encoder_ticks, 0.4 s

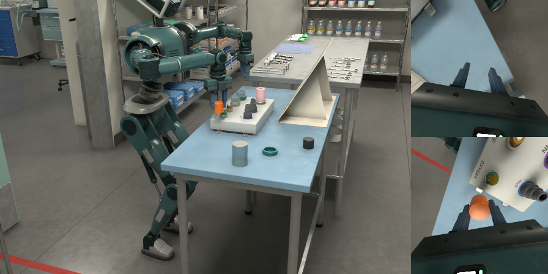R joints 96 58 -93 113 -86 91 -78, 417 -245 129, 0 0 -100, 73 69 -1, 41. L joints 89 77 -87 124 -89 91 -88, 361 318 115, 0 -1 -100, -71 71 -1, 43. Torso joints 380. Base. Camera 1050 -1914 728, -36 85 -38, 93 38 -3
3137,2704,993,3337,1066,3084,1165,41,3055,2919,1063,3456,1035,3089,1048,43,380,0,0,2048

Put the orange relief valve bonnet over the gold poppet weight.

3135,2504,1022,3307,1081,3090,902,36,3056,2919,1063,3457,1036,3089,1048,43,379,0,0,2048
